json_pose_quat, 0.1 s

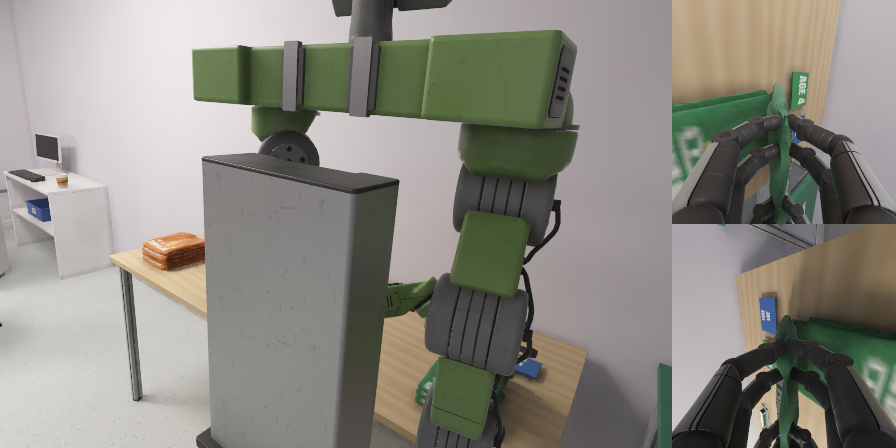R 485 -155 166, 73 0 -69, -69 0 -73, 0, tips 18 -4 147, 18 10 147, -18 12 145, -18 -6 146. L 485 -23 167, 73 0 -68, 68 0 73, 1, tips 19 8 147, 18 -9 144, -18 -9 144, -18 10 147. Base. Camera -467 -334 733, 77 57 -29, 61 -79 6
{"right": {"position": [0.485, -0.155, 0.166], "rotation": [0.280, -0.650, 0.648, -0.281], "gripper": 0.000, "thumb": [0.018, -0.004, 0.147], "index": [0.018, 0.010, 0.147], "middle": [-0.018, 0.012, 0.145], "ring": [-0.018, -0.006, 0.146]}, "left": {"position": [0.485, -0.023, 0.167], "rotation": [0.280, 0.647, 0.651, 0.281], "gripper": 0.001, "thumb": [0.019, 0.008, 0.147], "index": [0.018, -0.009, 0.144], "middle": [-0.018, -0.009, 0.144], "ring": [-0.018, 0.010, 0.147]}, "base": [0.000, 0.000, 0.000]}

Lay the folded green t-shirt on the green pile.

{"right": {"position": [0.464, -0.155, 0.149], "rotation": [0.294, -0.644, 0.642, -0.295], "thumb": [0.018, 0.022, 0.130], "index": [0.018, -0.027, 0.122], "middle": [-0.018, -0.021, 0.125], "ring": [-0.018, 0.028, 0.123]}, "left": {"position": [0.465, -0.023, 0.150], "rotation": [0.295, 0.644, 0.641, 0.294], "gripper": 0.000, "thumb": [0.018, -0.018, 0.131], "index": [0.018, 0.022, 0.125], "middle": [-0.018, 0.022, 0.125], "ring": [-0.018, -0.027, 0.123]}}
